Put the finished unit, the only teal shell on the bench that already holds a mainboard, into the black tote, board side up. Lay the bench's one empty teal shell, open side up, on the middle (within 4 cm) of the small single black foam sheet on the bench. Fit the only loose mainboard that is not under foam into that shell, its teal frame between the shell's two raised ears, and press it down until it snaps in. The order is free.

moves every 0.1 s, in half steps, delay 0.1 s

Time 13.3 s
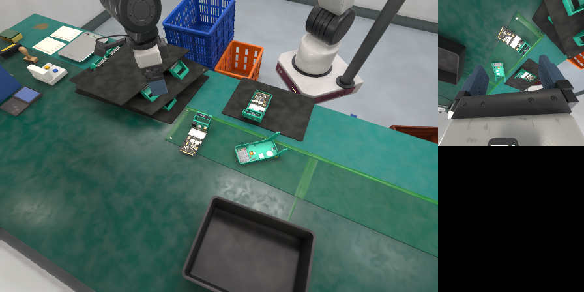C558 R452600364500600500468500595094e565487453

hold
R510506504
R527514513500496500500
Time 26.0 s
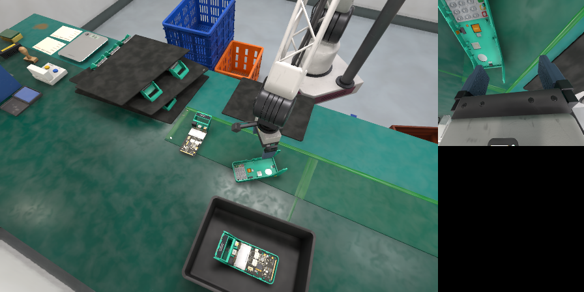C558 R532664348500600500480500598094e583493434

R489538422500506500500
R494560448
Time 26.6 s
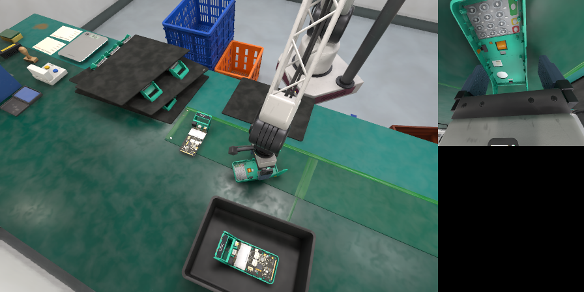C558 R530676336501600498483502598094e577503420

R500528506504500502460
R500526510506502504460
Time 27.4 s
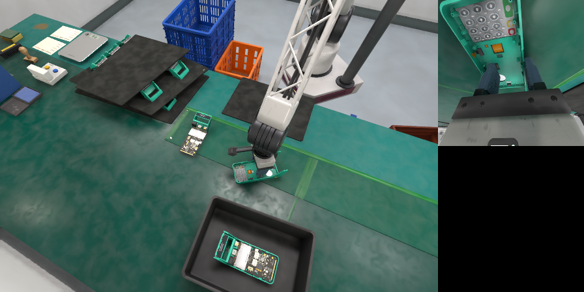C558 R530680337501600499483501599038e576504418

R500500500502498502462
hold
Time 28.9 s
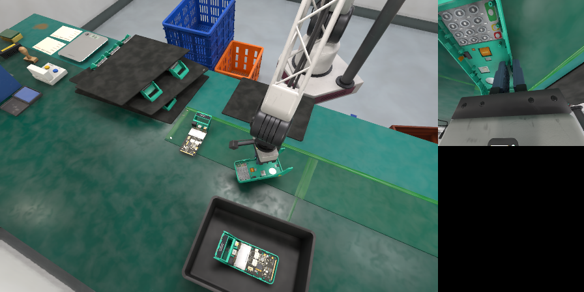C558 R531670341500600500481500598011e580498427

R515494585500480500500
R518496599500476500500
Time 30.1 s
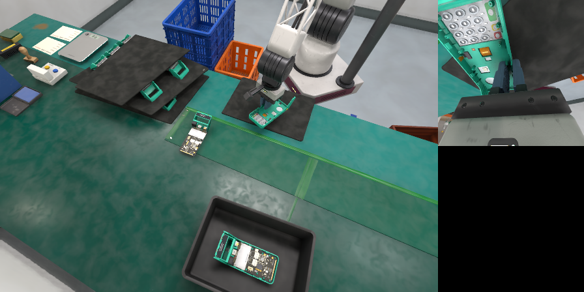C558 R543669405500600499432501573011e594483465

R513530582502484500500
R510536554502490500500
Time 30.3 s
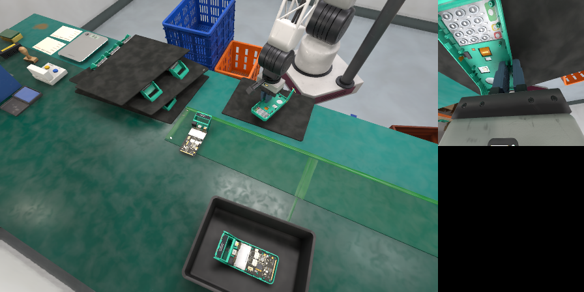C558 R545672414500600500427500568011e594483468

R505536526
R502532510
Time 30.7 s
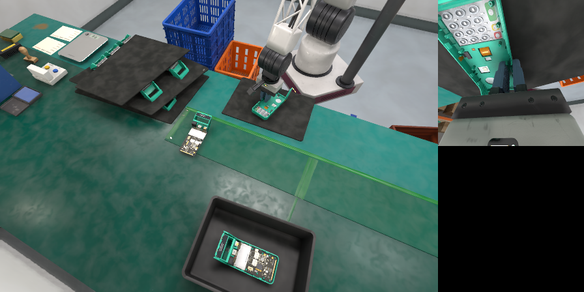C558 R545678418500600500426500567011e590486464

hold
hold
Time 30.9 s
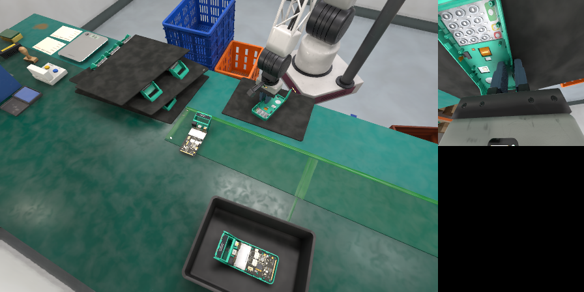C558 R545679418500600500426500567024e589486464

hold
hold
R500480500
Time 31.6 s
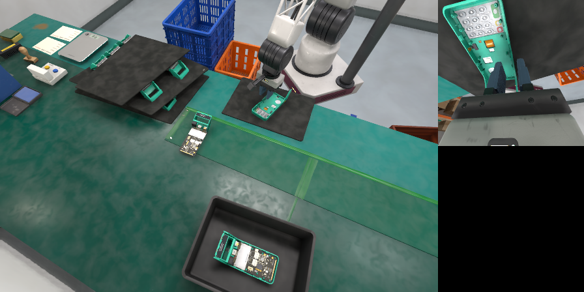C558 R544666417500600500426500567039e598481473

R431448463500490500540
R416474455500488500540
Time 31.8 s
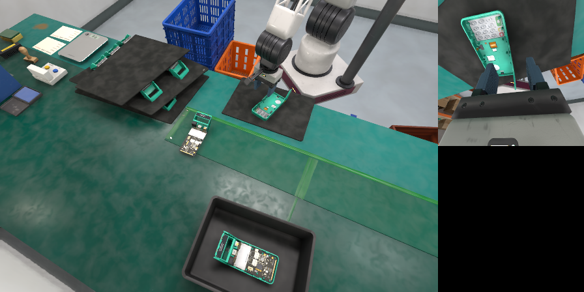C558 R537660413500600500424500564068e598480474

R410492449500488500500
R408504450500488500500
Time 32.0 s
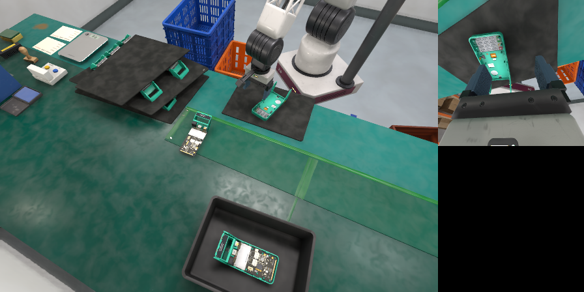C558 R527659408500600500421500561094e593481470

R408506450500488500500
R408506450500488502500
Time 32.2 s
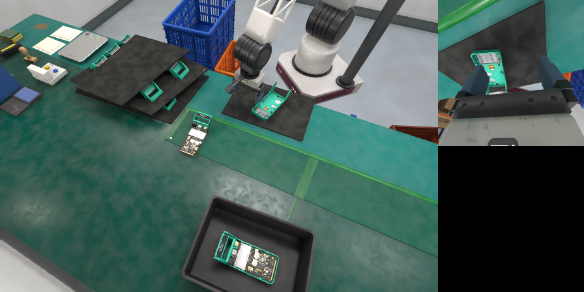C558 R517660403501600500418501557094e586484465

R408506450500488502500
R408506450500488500500
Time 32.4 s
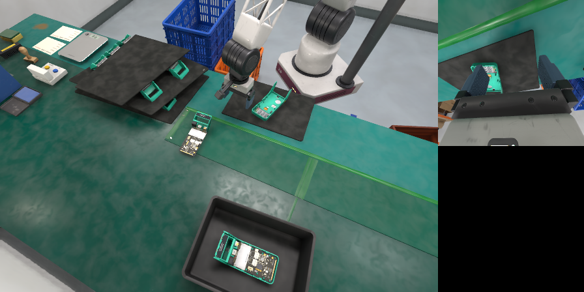C558 R508660397500600500416500554094e579486460

R408506450500488500500
R408506450500488502500
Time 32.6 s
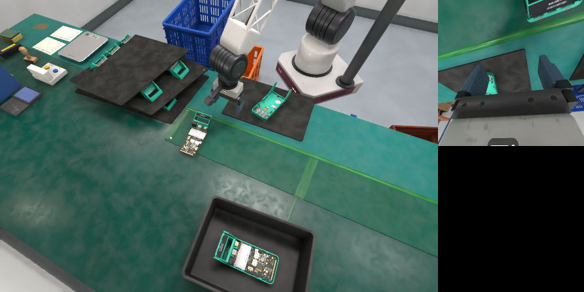C558 R498661392501600500413500550094e572489455

R408506450500488502500
R414508451500490500500
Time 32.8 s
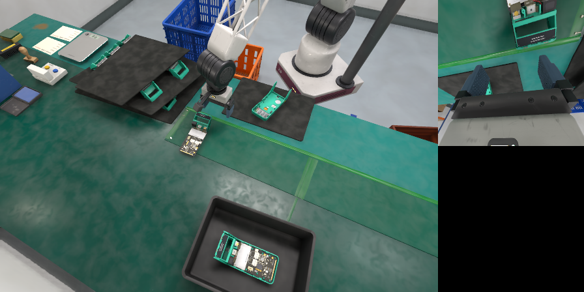C558 R488662387500600500411500546094e566492451

R420508455498490500500
R439504466
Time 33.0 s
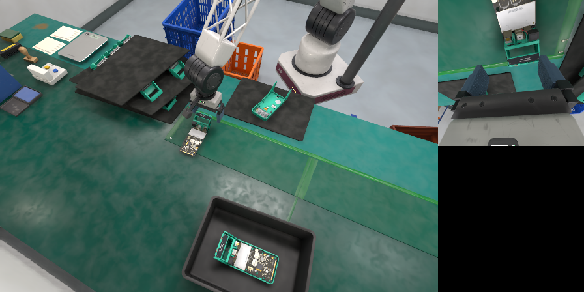C558 R479663382501600500410500543094e560496447

R457502478500496502500
R477500487
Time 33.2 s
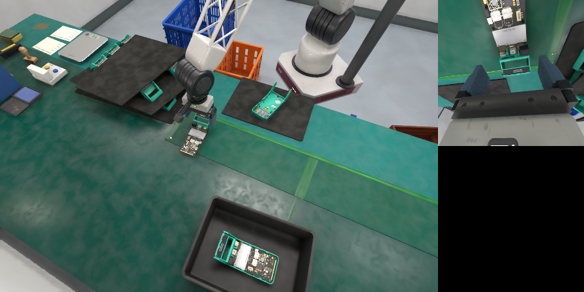C558 R475663379500600500409500541094e557497446

hold
R500500500
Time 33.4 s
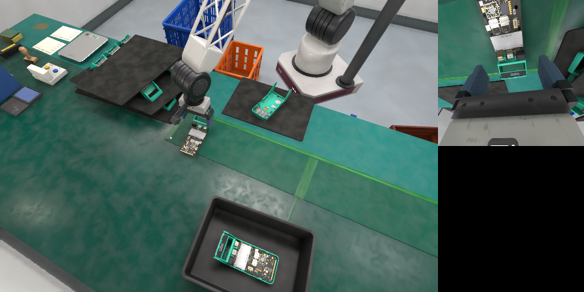C558 R474663379500600500409500541094e556498445

hold
hold
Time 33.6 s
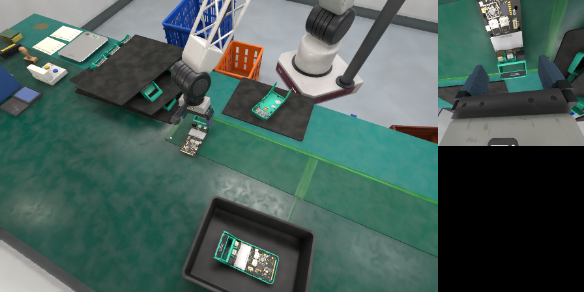C558 R474663379500600500409500541094e557498445

hold
R502514498500500500492
R504530498
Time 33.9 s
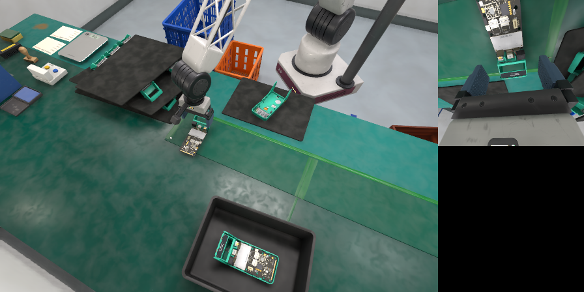C558 R474664379500600500409500541094e556498445

R504542500
R502540500
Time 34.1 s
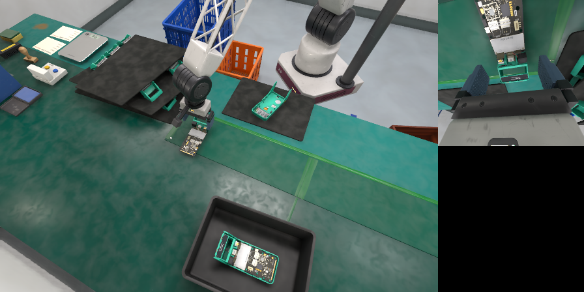C558 R474668379500600500409500541086e554500443

R500536500
R500528500
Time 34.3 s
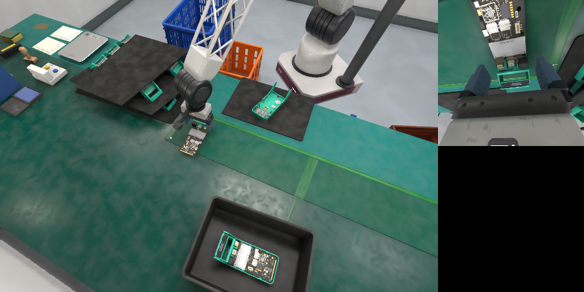C558 R474672378500600500409500541086e552502441

hold
R500504500
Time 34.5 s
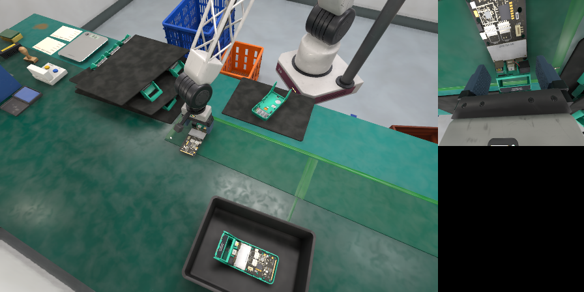C558 R474674379500600500409500541086e551503441

hold
R500500500500500500460
R500500500500500500460
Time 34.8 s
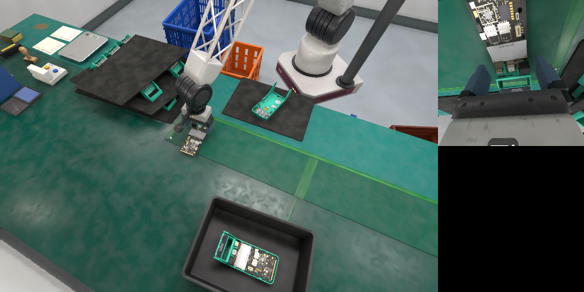C558 R474674379500600500409500541086e551503441

R500500500500500500460
R500500500500500500460
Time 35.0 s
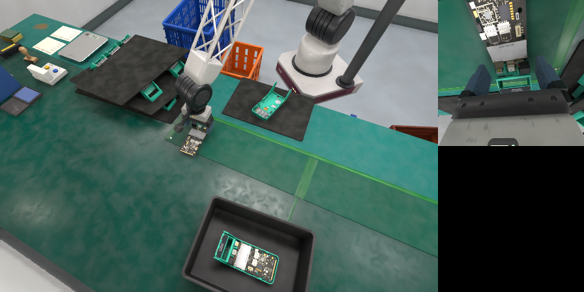C558 R474674379500600500409500541070e551503441

R500500500500500500460
R500500500500500500490
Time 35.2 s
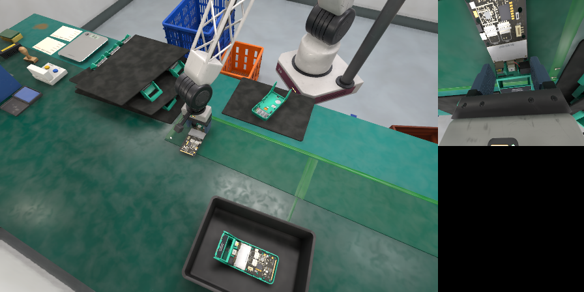C558 R474674379500600500409500541067e551503441

R500492500500500500490
R500480500500500500490
R500464500
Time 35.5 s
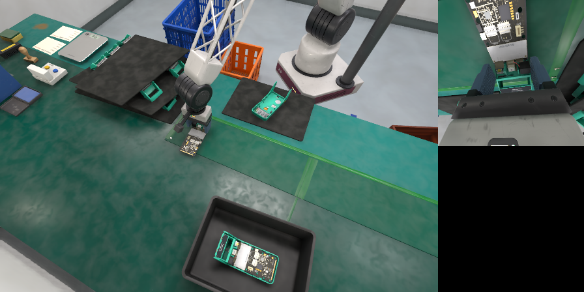C558 R474673379500600500409500541067e552502441

R502452500
R500450500
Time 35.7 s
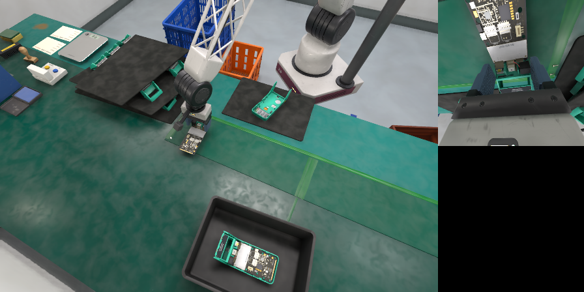C558 R474669379500600500409500541067e555500443

R500458500
R500474500
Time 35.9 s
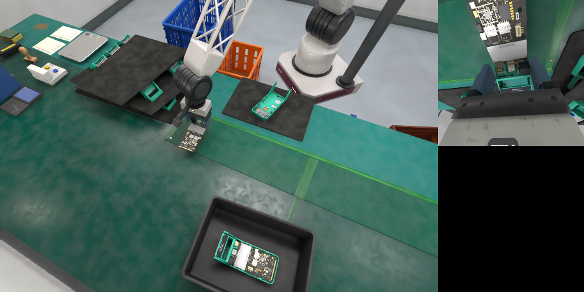C558 R474664379500600500409500541067e557498445

hold
hold
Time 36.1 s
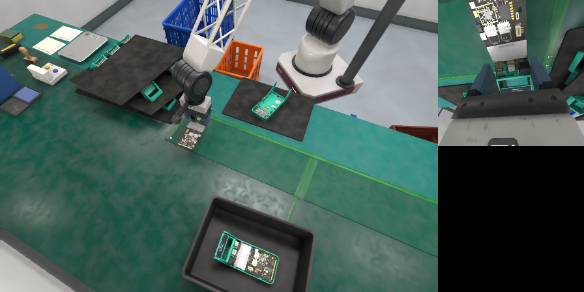C558 R474661379500600500409500541067e558497446

hold
R516488507
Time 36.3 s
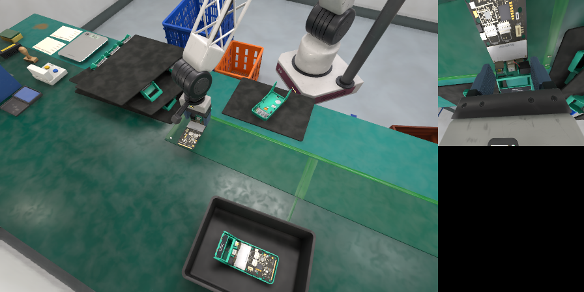C558 R474661379500600500409500541067e558497446

R537476519
R561468530498506500500
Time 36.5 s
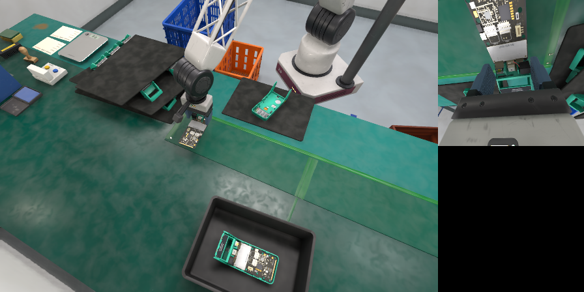C558 R478659380500600500409500541067e561495448

R582472539500510500500
R594476544500512500500e566458541
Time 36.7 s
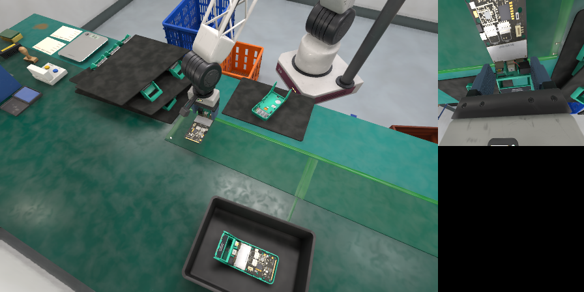C558 R486656384499600500410499544067e568491452

R600486546500512498500e566462541
R602494548500514498500
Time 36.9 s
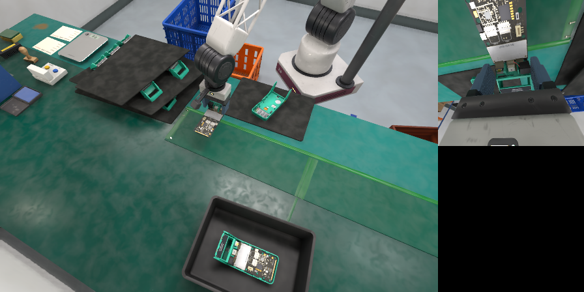C558 R497654389499600500412500548067e575487457

R602498548500514498500
R602500548500514498500
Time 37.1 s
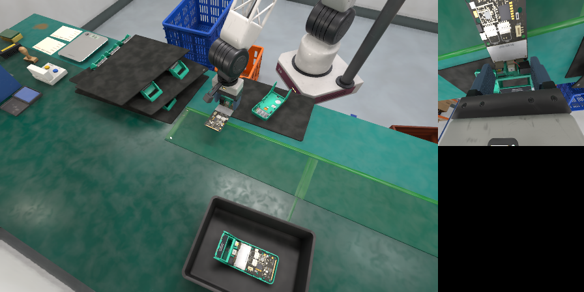C558 R508654394500600500415500553067e582484462

R600500548500514500500
R600500548500512500500
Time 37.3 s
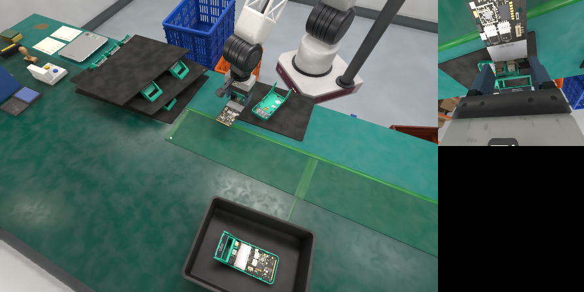C558 R518654399500600499418500557067e589482467

R602500548502512498500
R600502548502514498500
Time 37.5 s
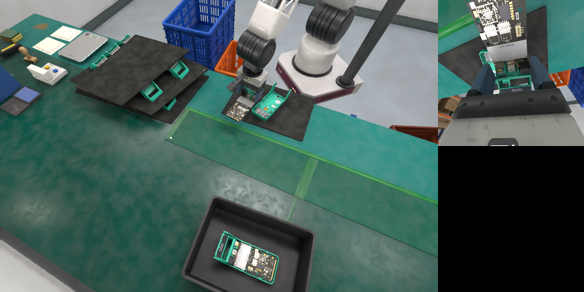C558 R529654404500600500420500561067e596480472

R600504548500514500500
R596508546500512500500
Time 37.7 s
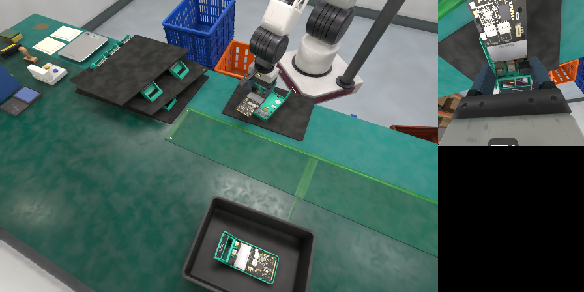C558 R540655409500600500424500565067e603479477

R590512543500510500500
R569514533500506498500
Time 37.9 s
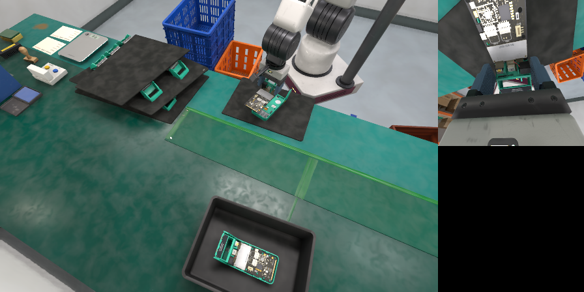C558 R549656414499600500426499568067e608478482

R547512522
R522508511
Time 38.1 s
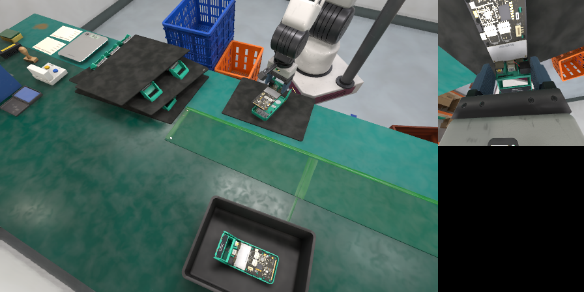C558 R555657416500600500427500568067e610478484

R508502504500500500500
R500500500
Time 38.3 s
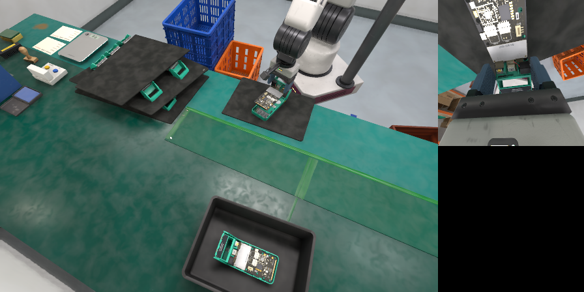C558 R556658417500600500427500568067e611478484

hold
hold
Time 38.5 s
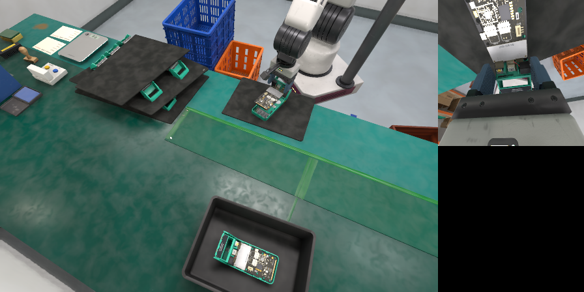C558 R556658417500600500427500568067e610478484

hold
R500504500
R500512500
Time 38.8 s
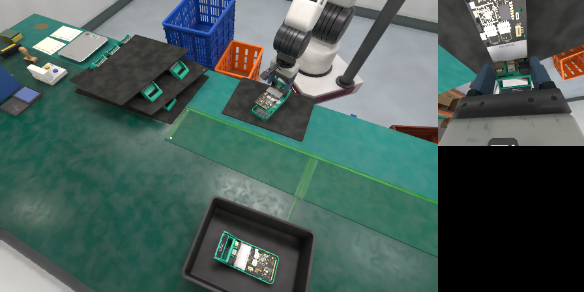C558 R556658417500600500427500568067e610478484

R500528500
R500540500
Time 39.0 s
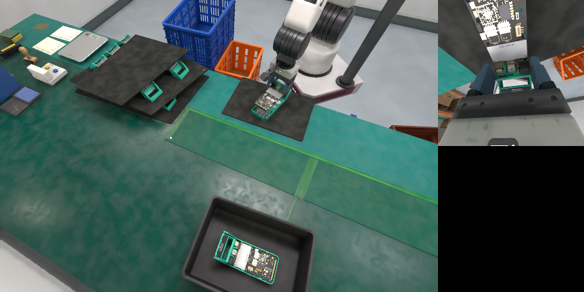C558 R555661417500600500427500568067e608479481

R500542500
R500536500
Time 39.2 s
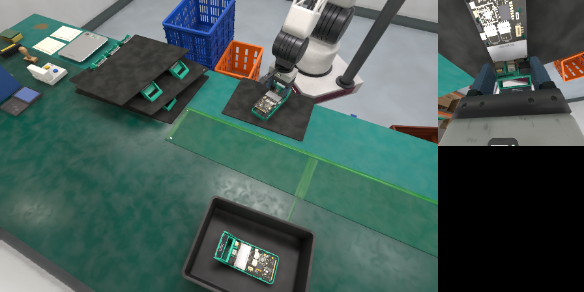C558 R556666417500600500427500568067e605480477

R500526500
R500516500
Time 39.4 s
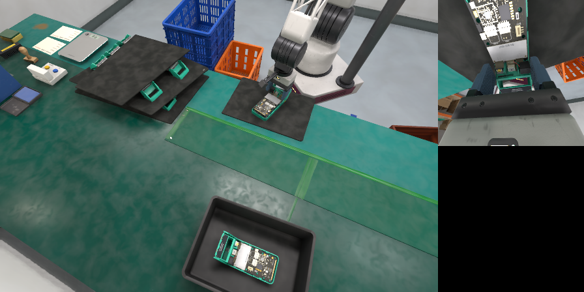C558 R556669417500600500427500568067e603481474

R500506500
hold
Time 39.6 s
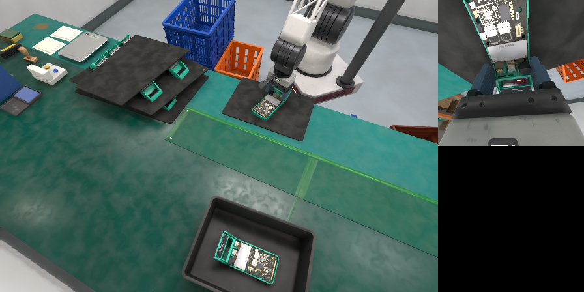C558 R556670417500600500427500568067e602481474

hold
R500500500
R500502500
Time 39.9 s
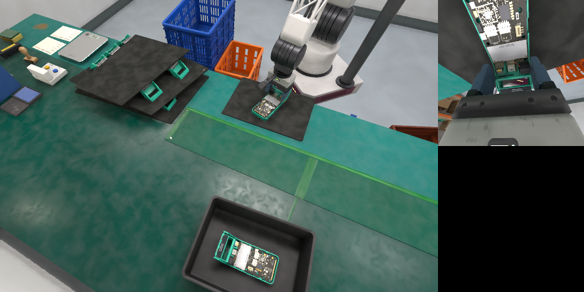C558 R556670417500600500427500568067e602481474

R500506500
R500510500
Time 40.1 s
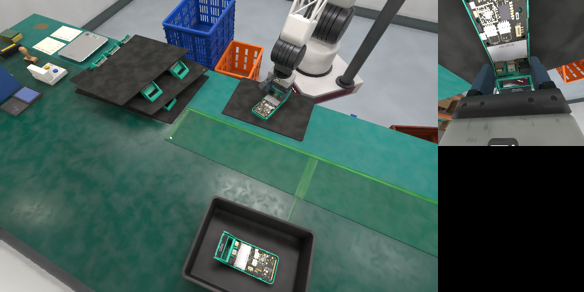C558 R556670417500600500427500568067e601482473

R500512500
R500512502500500500510
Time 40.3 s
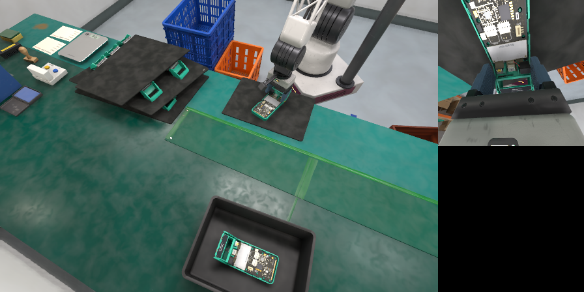C558 R556671417500600500427500568067e601482472

hold
hold
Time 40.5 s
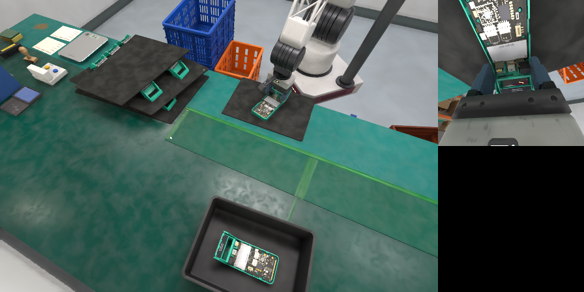C558 R556672417500600500427500568067e600482472

hold
R498500496
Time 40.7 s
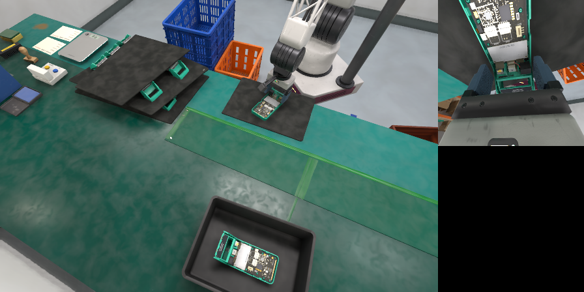C558 R556672417500600500427500568077e600482471

R487498482
R473496467500500500460
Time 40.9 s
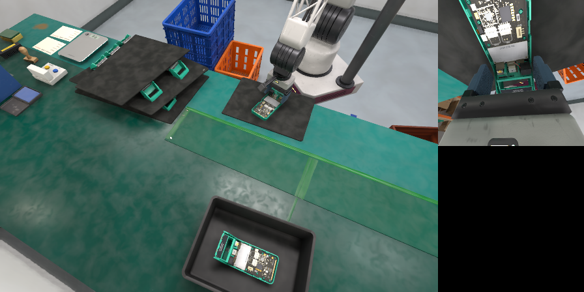C558 R554672416500600500427500568077e599483470

R464498459500500500460
R462502457500500500460
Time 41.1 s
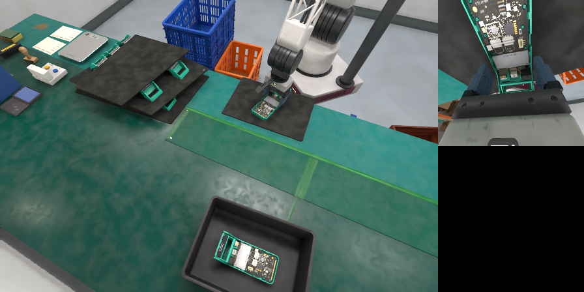C558 R551672411500600500427500568070e597483468

R471506467500500500460
R481510479
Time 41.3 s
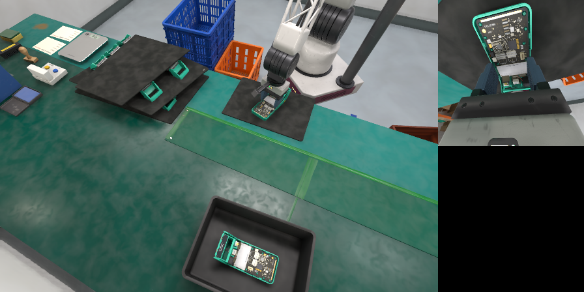C558 R547672407500600500427500568041e594484464

R492510490
R496512496
